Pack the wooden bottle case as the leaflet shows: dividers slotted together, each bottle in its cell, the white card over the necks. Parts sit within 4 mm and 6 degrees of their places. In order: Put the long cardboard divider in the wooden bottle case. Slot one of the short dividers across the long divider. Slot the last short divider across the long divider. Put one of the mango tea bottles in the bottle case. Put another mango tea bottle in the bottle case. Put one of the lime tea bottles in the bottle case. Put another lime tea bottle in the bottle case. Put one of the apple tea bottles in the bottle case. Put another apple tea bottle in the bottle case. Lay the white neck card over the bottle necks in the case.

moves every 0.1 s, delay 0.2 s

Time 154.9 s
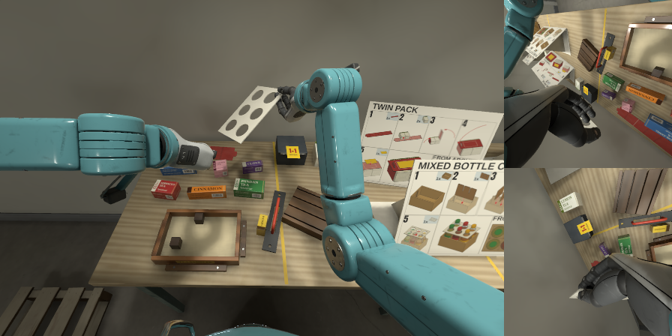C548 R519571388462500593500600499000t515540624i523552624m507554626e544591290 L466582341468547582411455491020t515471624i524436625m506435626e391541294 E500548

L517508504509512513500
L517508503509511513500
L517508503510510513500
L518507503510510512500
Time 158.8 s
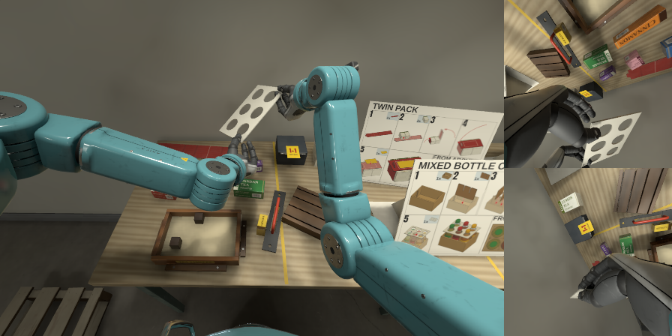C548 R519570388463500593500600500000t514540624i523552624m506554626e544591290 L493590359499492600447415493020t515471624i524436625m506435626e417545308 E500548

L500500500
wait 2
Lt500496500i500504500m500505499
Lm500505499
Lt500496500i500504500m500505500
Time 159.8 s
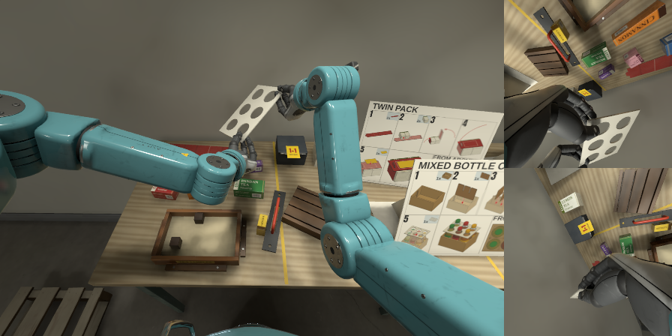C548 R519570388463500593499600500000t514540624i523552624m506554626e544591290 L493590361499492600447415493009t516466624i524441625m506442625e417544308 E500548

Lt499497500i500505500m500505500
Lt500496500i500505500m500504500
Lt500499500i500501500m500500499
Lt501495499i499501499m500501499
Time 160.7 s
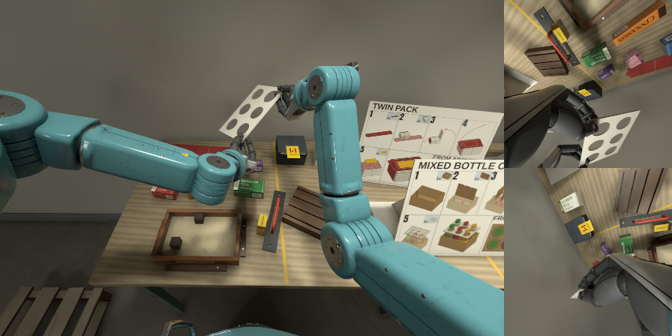C548 R519570388463500593499600500000t514540624i523552624m506554626e544591290 L493590361500492600447415493000t515461624i524448625m506448625e417544308 E500548

hold
Rt502505499i499497499
Rt501502500i500499500m500499500
Rt500499500i500501500m500501500
Rt500499500i500501500m500501500
Rt500498500i500502500m500502500
Rt500497500i500503500m500503500
Rt501494500i500506500m500506500
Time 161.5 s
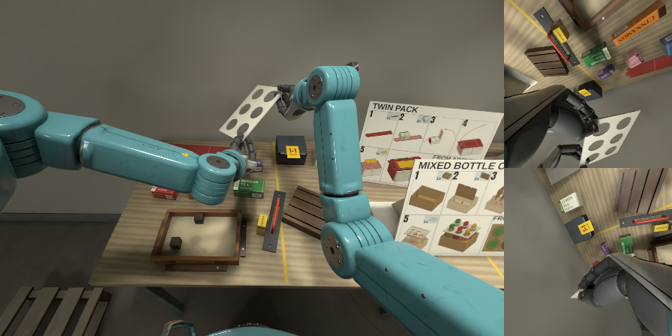C548 R519570388463500593499600500000t514539625i523553625m506555626e544591290 L493590360500492600447415493000t515462624i524448625m506448625e417544308 E500548

Rt501489500i500512501m500511500
Rt501485500i501516501m500514499
hold
hold
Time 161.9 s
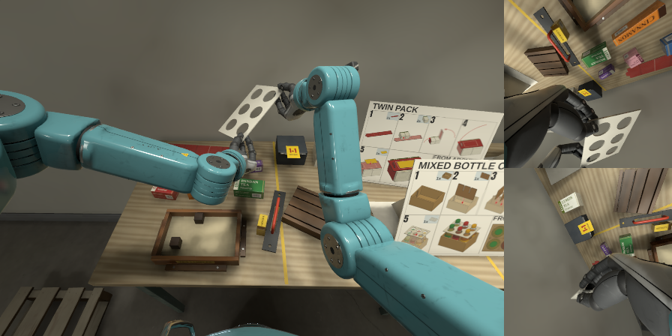C548 R519570388463500593499600500018t515530625i523563625m506565626e544591290 L493590361500492600447415493000t515462624i524448625m506448625e417544308 E500548

Ri500502500
hold
hold
hold
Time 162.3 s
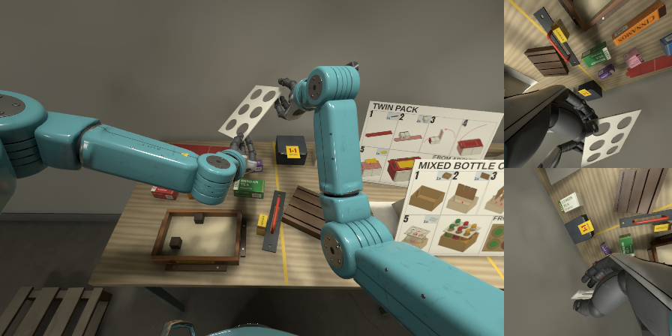C548 R519570388463500593499600500036t515521624i524572625m506572625e544591290 L493590361499492600447415493000t515462624i524448625m506448625e417544308 E500548

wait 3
R501500499
R504500490
R508500481
R511500474
R512500472
R511500473
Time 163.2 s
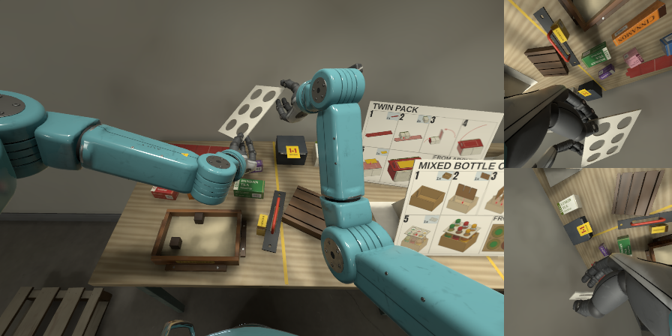C548 R520570384463500593499600500036t515521625i524572625m506572625e544593288 L493590360500492600447415493000t515462624i524448625m506448625e417544308 E500548

R509500477e507511488
R506500486
hold
R500501499
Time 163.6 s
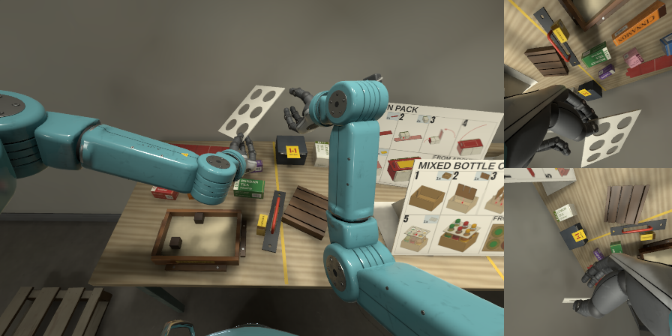C548 R525570373463500593499600500036t515521625i524572625m506572625e546598282 L493590361500492600447415493000t515462624i524448625m506448625e417544308 E500548

hold
Lt500490496i498504498m500505497
R501500499501498498500t500495500i500505500m500505500 L500499500501501501500
R503502496503495494500t500490500i500510500m500510500e518504499 L499498501501502502500
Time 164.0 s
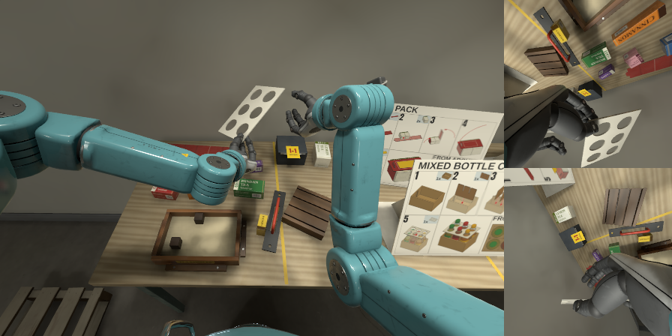C548 R526571372463500593499600499036t515521625i524572625m506572625e547599282 L493590361499492600447415493000t515462624i524448625m506448625e417544308 E500548

R505504492505492490500i500509500e533506498 L497496502500503505500
R507505490506489487500e536506496 L495494502500505508500
R507505489506488485500e535504494 L493493503500506509500
R506505489507488485500e533503493 L491492503501507510500
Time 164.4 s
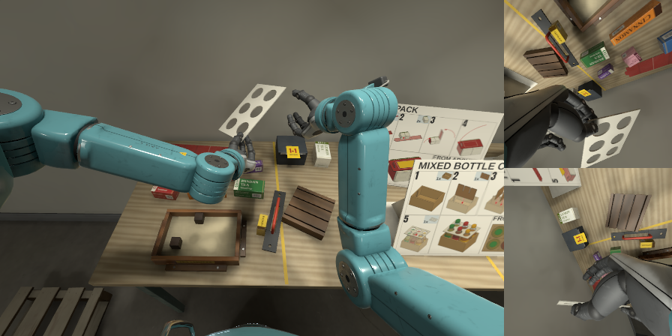C548 R526571370457500590507600503052t515513625i524580626m506581625e554600281 L493589361502491600450414494000t515462624i523448625m506448625e417543308 E500548

R506505489507488485500e530503492 L491491504501507511500
R507506490506488486500e526503492 L492492503500507511500
R507505490506488486500 L493491503500507511500
R506505490507488485500e518502491 L492491503500507511500
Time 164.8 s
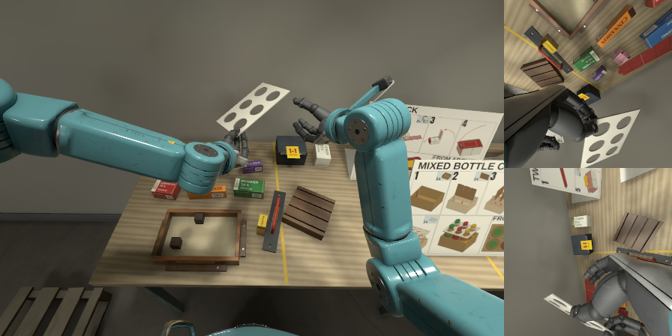C548 R529574365443503582527595516056t515511625i524582625m506582625e567602278 L490586362513492599462407497000t515462624i523448625m506448625e414536307 E500548

R506505490507488485500 L492491504501507511500
R506505490506488486500 L492491504501507511500
R506505490506488486500 L492491504501507511500
R505505490506488486500 L492491504500507511500
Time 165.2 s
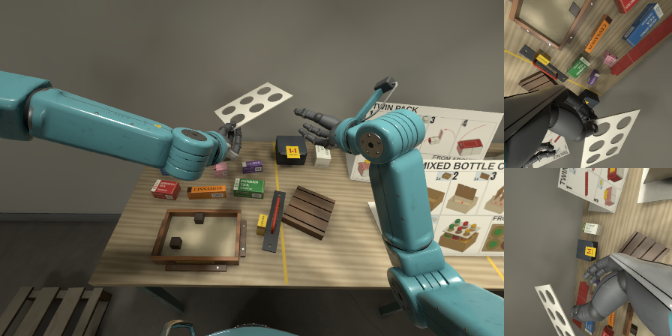C548 R531576361431509571542586530056t515511625i524582625m506582625e576603275 L487582363524494597477403500000t515462624i523448625m506448625e411528305 E500548

R505505490506488485500 L493492504500507510500
R505505490506488485500 L494492503500506509500
R505506491506488485500 L495494502500504507500e501483495
R505506491506488486500 L497496502500503504500
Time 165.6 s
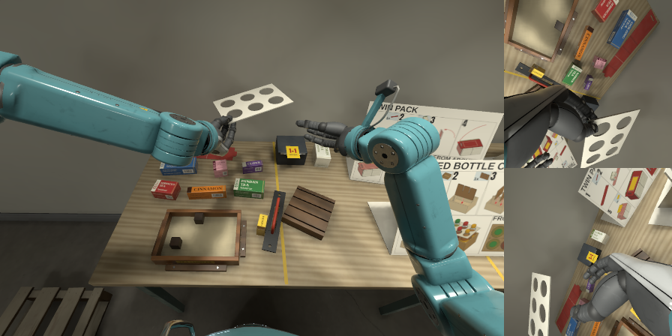C548 R533579355421520558553570547056t515511625i524582625m506582625e587601271 L484579365536499593494400501000t515462624i523448625m506448625e410518302 E500548

R504506491506488486500 L499499501500501502500
R504506491506488486500
R504506491505488486500
R504506491505487486500
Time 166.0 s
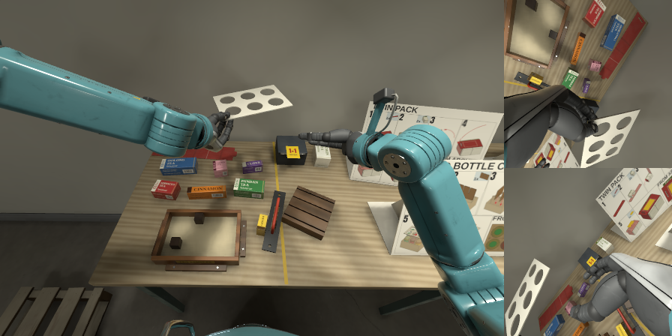C548 R534581352418531548556556560056t515511625i524582625m506582625e594599268 L483577366539501592500400501000t515462624i523448625m506448625e410515301 E500548

R503506491505487485500
R503507492506488485500
R502507492506488486500
R502508492505487486500e518487496
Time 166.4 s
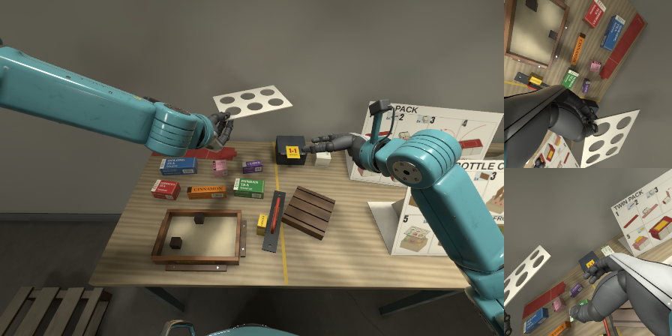C548 R536585347418545536554539574056t515511625i524582625m506582625e601596266 L483577365539501592500400501000t515462624i523448625m506448625e410515301 E500548

R502508492505487486500
R502508492505487486500
R501508492505487486500 Lt500490497i500504499
R501508492505487486500
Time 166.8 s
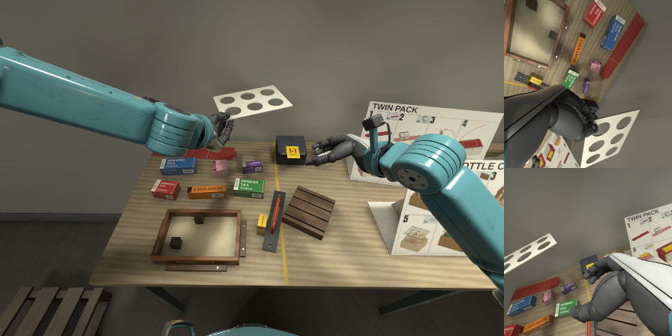C548 R537589343424560525545520587056t515511625i524582625m506582625e609590264 L483577365539501592500400501000t515462624i523448625m506448625e410515301 E500548

R500509493505487487500
R500509493505487487500
R500509493505486486500
R500510492504486486500
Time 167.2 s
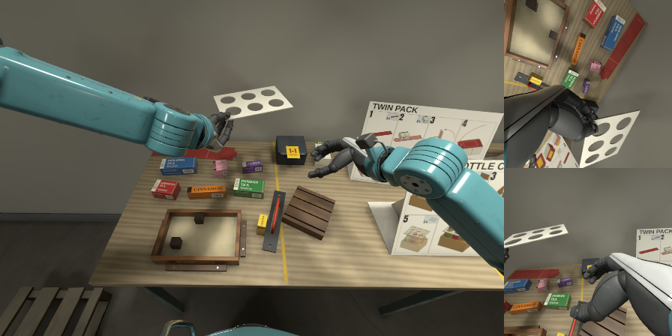C548 R538593340432572517532508594056t515511625i524582625m506582625e612587263 L483577365539501592500400501000t515462624i524448625m506448625e410515301 E500548

R499511492504486487500
R499511493505486487500
R499511493505486487500
R499511493504486487500
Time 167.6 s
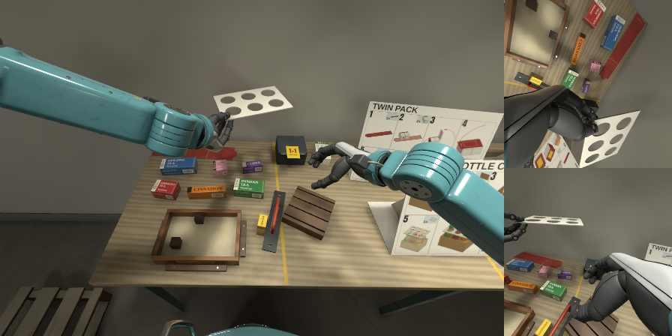C548 R538597337445583510513497599056t515511625i524582625m506582625e615583263 L483577365539501592500400501000t515462624i524448625m506448625e410515301 E500548

R498512493504486487500
R498513494504486487500
R498513494504486487500
R498513494504486487500
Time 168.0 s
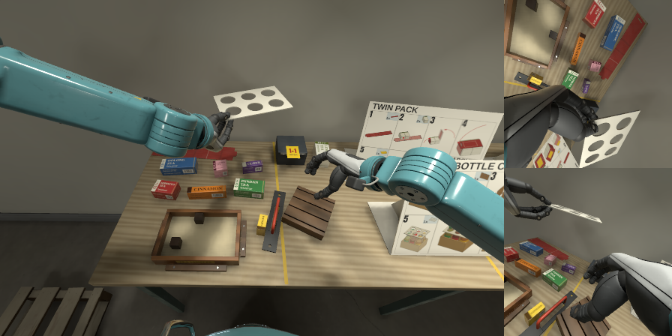C548 R538602334460591507492489599056t515511625i524582625m506582625e617581264 L483577365539501592500400501000t515462624i524448625m506448625e410515301 E500548

R498513494504485487500
R497514493504485488500
R497515493504485488500
R497515494504485488500
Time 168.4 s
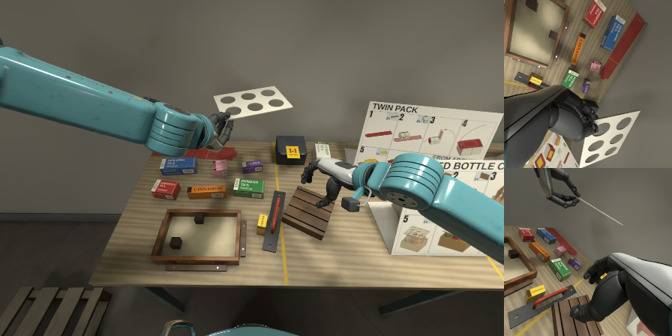C548 R538608331477597506469487594056t515511625i524582625m506582625e616580265 L483577365539501592500400501000t515462624i524448625m506448625e410515301 E500548

R497515494504485488500
R497515494504485488500
R496516494503484489500
R496516494503484489500
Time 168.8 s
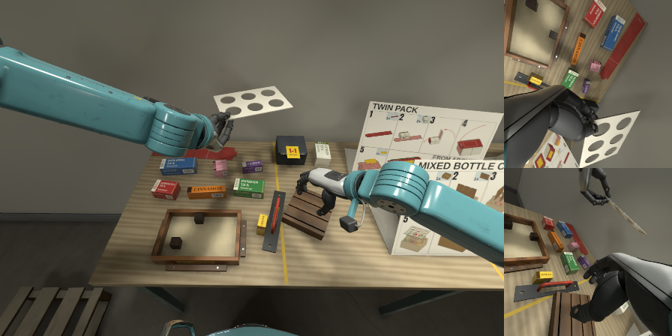C548 R537614328493599508448489585056t515511625i524582625m506582625e616580267 L483577365539501592500400501000t515462624i524448625m506448625e410515301 E500548

R496516493503484489500
R497516494503484489500
R497517494503484489500
R496518494503484489500
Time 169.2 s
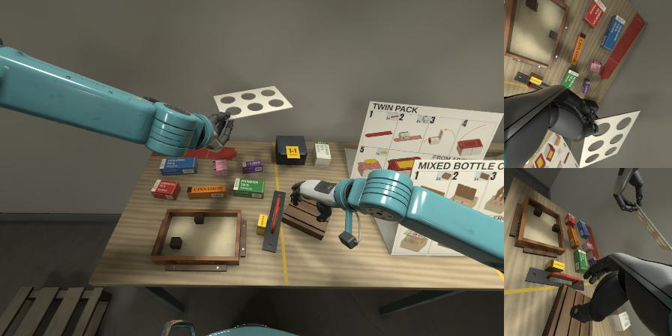C548 R536622326508599514426497568056t515511625i524582625m506582625e614580269 L483577365539501592500400501000t515462624i524448625m506448625e410515301 E500548

R496517494503484489500
R496517494503484490500
R497515494502486491500
R498512496502489493500
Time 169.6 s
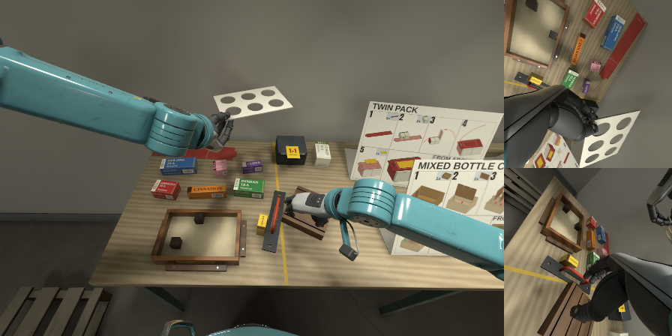C548 R535628324518596520414506551056t515511625i524582625m506582625e612581271 L483577365539501592500400501000t515462624i524448625m506448625e410515301 E500548

R499507498501493495500
hold
hold
hold
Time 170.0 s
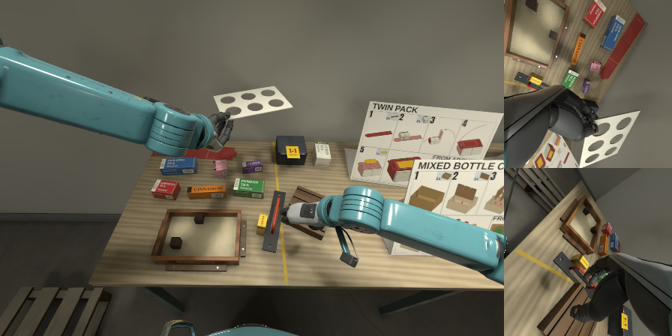C548 R535633322525593527408514537056t515511625i524582625m506582625e611582272 L483577365539501592500400501000t515462624i524448625m506448625e410515301 E500548

R501514502
R502529504
R503537505
R503538505
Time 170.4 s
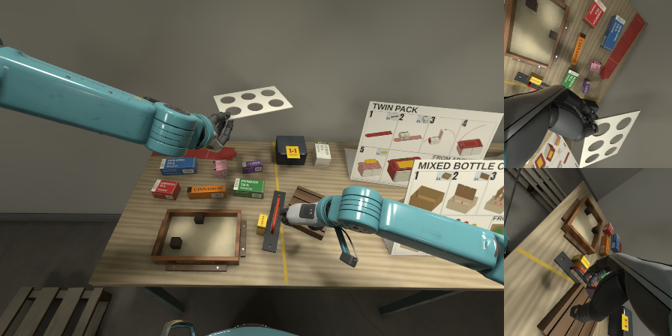C548 R535635323525593527408514537056t515511625i524582625m506582625e610583272 L483577365539501592500400501000t515462624i524448625m506448625e410515301 E500548

R503537505e494509497
R503534505e494508498
R504523507e496505500
R506512509e499500501
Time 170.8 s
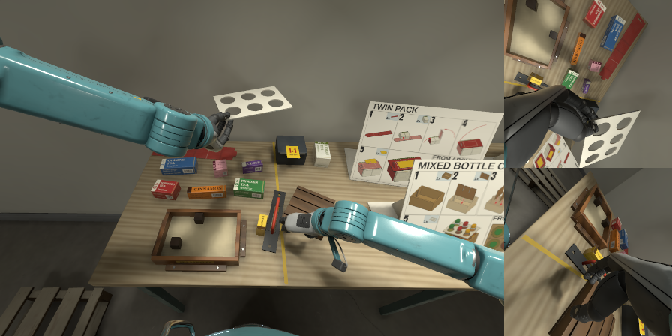C548 R536650325525593526408514537056t515511625i524582625m506582625e608587270 L483577365539501592500400501000t515462624i524448625m506448625e410515301 E500548

R510503510501498500500
R513500508501495500500
R517500506500493500500 L500500500
R518500505500492500500
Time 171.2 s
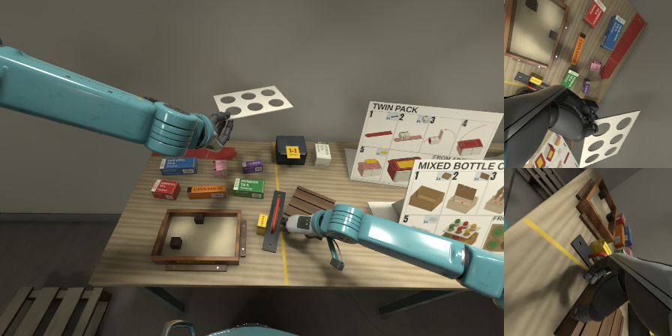C548 R538657328525593527408514536056t516512625i524582625m506582625e607588271 L483577365539501592500400501000t515462624i524448625m506448625e410515301 E500548

R519500505500492500500t498499500
R519500506500491500500
R519500506500491500500
R519500506500491500500t497499500
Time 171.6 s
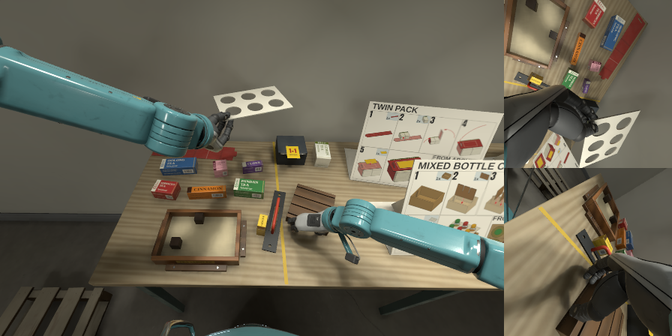C548 R545657330522593530404514526055t516512625i524582625m506583625e611582271 L483577365539501592500400501000t515462624i524448625m506448625e410515301 E500548

R518500507500491500500
R518499508500492500500
R517500508500492500500
R517500509500491500500t498498499
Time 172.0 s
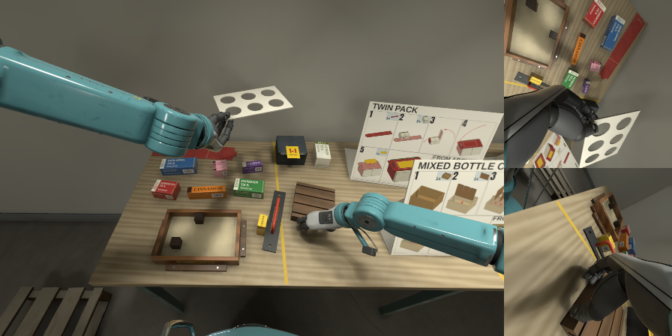C548 R553657333517593532402514512055t515512625i524582625m506583625e615576273 L483577365539501592500400501000t515462624i524448625m506448625e410515301 E500548

R517500509500491500500
R516500509500491500500
R515500509500492500500
R512499508500493500500t498499500
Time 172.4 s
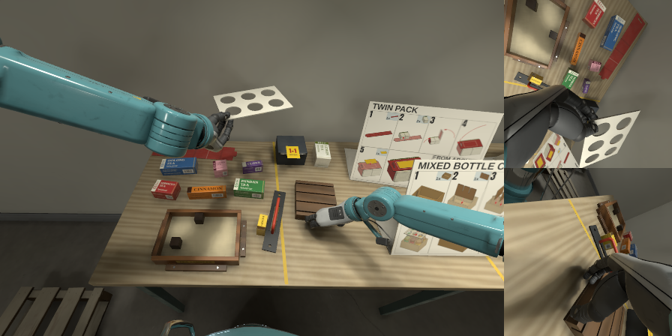C548 R560657336513593534401514500056t515511624i524582625m506583625e616574274 L483577365539501592500400501000t515462624i524448625m506448625e410515301 E500548

R507500505
hold
Rt499500501 Lt501490497i498505498
hold
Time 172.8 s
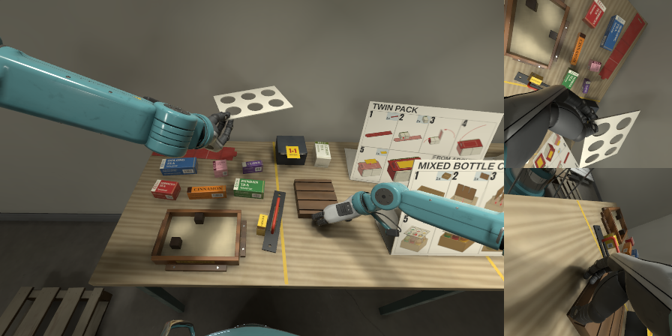C548 R564657339510593535401514493057t514511624i524582625m506583625e615574274 L483577365539501592500400501000t515462624i524448625m506448625e410515301 E500548

hold
Rt501501500
R500498499t501502500i500497500m500497500
R499490495t501508500i500492500m500492500
R497480492500501500500t501511500i500488500m500488500
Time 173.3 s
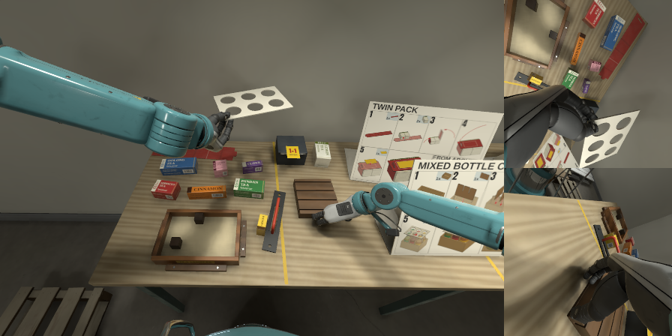C548 R564657339510593535401514493056t514511625i524582625m506583625e615574274 L483577365539501592500400501000t515462624i523448625m506448625e410515301 E500548

R486473496499504502500t501511500i500495500m500493500
R475470503497507504500t500504500i500495500m500495500e501489508
R466470508496509505500t500503500
R461474510496510504500t500503499i500496499
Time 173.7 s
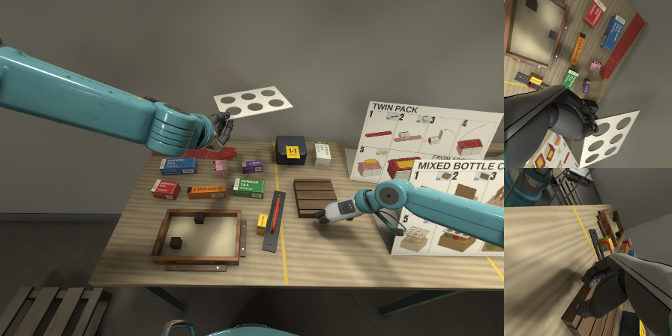C548 R560648337510594534401512496035t515522625i524572626m506572625e618569274 L483577365539501592500400501000t515462624i523448625m506448625e410515301 E500548

R457482510497510504500t500502500i500499500m500499500
R455491509497509504500t500501500
R455498509497509504500
R455501509497508504500
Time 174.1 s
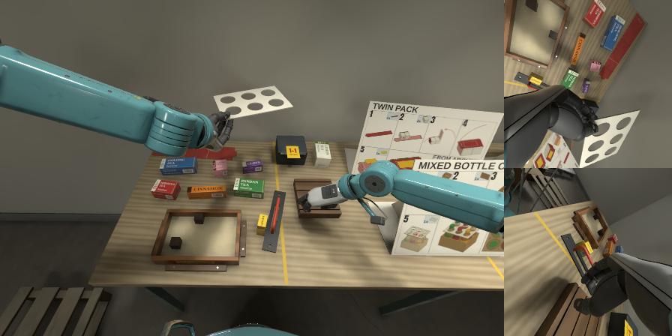C548 R546639340509595528401507508030t515524624i524569625m506570625e614569280 L483577365539501592500400501000t515462624i523448625m506448625e410515301 E500548

R457503508498508504500
R461506507498507504500
R472513505499505503500
R485518503 Li499504499m500504498
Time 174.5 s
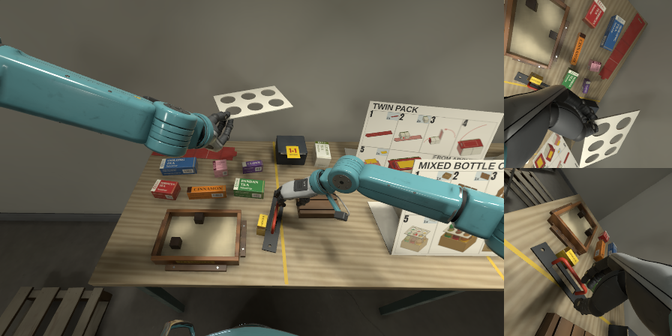C548 R528639344507597523402502519030t515524625i524569626m506570625e603574287 L483577365539501592500400501000t515462624i523448625m506448625e410515301 E500548

R495513501500501500500
hold
hold
R500505499
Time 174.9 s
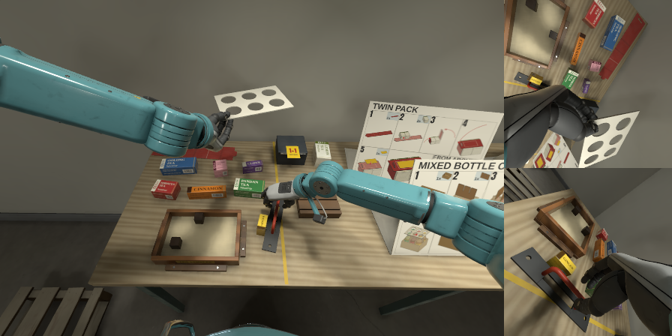C548 R520645345506597522403500524030t515524625i524569626m506570625e596579289 L483577365539501592500400501000t515462624i523448626m506448625e410515301 E500548

R500510500
R500513500
R500511500
R500507500
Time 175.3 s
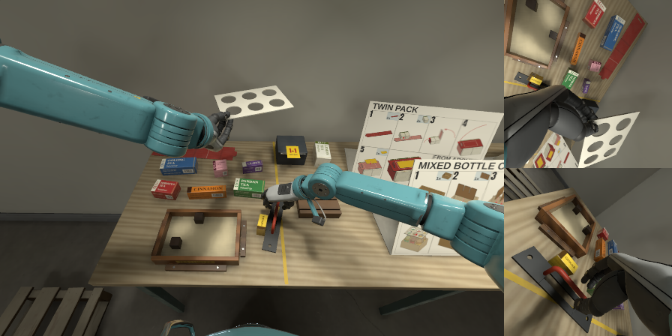C548 R520647345506597522403500524030t515524625i524569626m506570625e595580289 L483577365539501592500400501000t515462624i523448626m507448625e410515301 E500548

R501503500
hold
hold
hold
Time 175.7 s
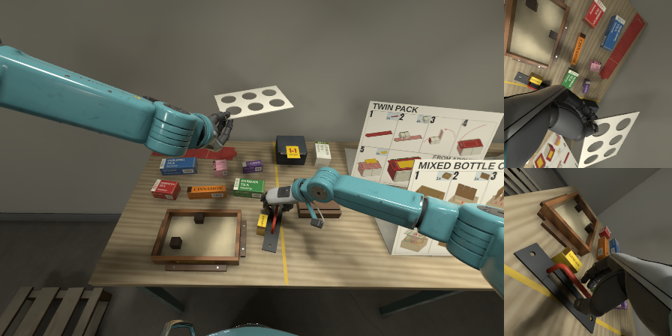C548 R520650345506597522403500524030t515524625i524569626m506570625e594581289 L483577365539501592500400501000t515462624i523448626m507448625e410515301 E500548

Rt500505500i500494500m500495500
hold
Rt500505500i500494500m500495500
Rt500505500i500494500m500495500
Rt500505500i500494500m500495500
Rt500505500i500494500m500495500
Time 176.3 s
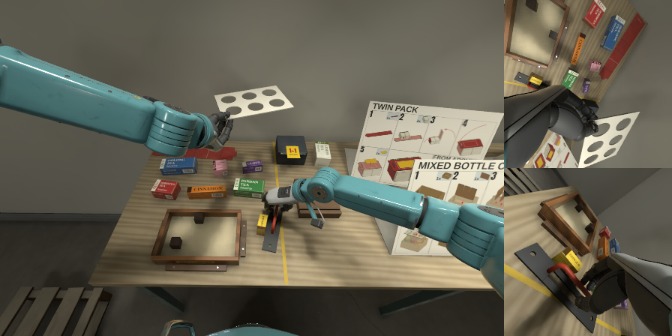C548 R520650345506597522403500524019t515529625i524563626m506564625e595581289 L483577365539501592500400501000t515462624i523448626m507448625e410515301 E500548

Rt500505500i500494500m500495500
Rt500505500i500493500m500495500
Ri499496500m500495500
Rt500503498i499497498m500499499
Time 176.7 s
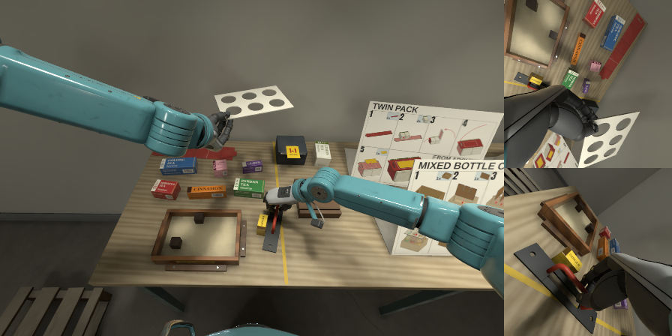C548 R520650345506597522403500524008t515535625i524557626m506559625e595581289 L483577365539501592500400501000t515462624i523448626m507448625e410515301 E500548

Rt500508497i498496498m500498498
Rt501512496i499495498m500497498
R501499500500499500500t501512496i499494498m500496498
R505497500500497500500
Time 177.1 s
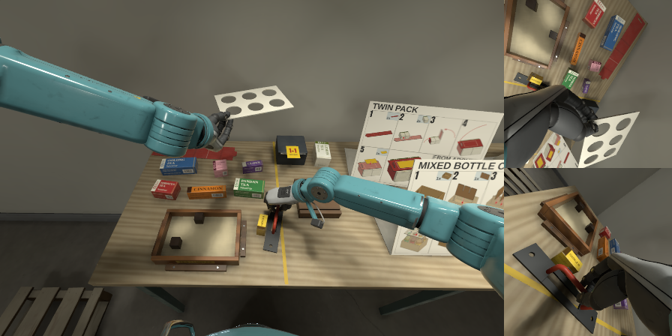C548 R520650345506597522403500524005t515535624i524554626m506557625e595581289 L483577365539501592500400501000t515462624i523448626m507448625e410515301 E500548

R510497501500493500500
R515498501500490500500t501510497
R517499501500489500500e508491501
R517500500500490500500e507493500
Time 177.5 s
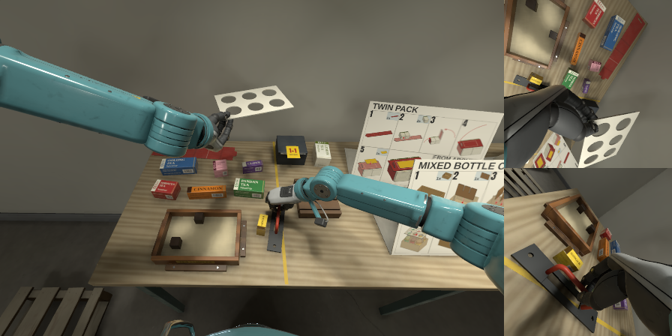C548 R523649345504597522402500517004t515537624i525554626m506557625e597579289 L483577365539501592500400501000t515462624i523448626m507448625e410515301 E500548

R513500500500491501500
R509502500500494500500
R505502501500496500500
R503501501
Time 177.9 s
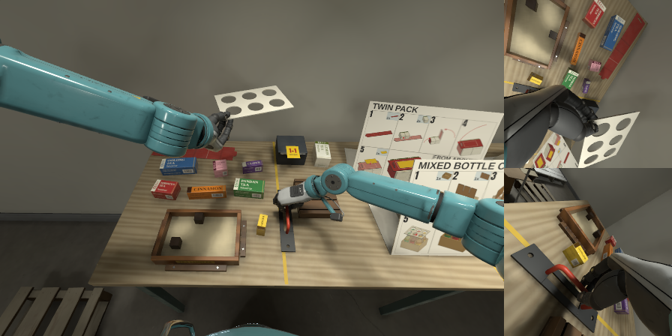C548 R529649345501597523400500504004t515536624i525554626m506557625e599577288 L483577365539501592500400501000t515462624i523448626m507448625e410515301 E500548

R501500500
hold
hold
hold
